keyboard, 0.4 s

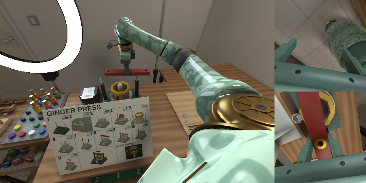R -56 330 543, 0 100 0, -1 0 100, 36. L -310 642 -251, 1 100 0, 70 0 71, 110. Base. Head -45 41. Camera 1423, 0 66 75, 100 0 0

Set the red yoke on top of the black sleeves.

R> a44 f6 w1 q8 x36
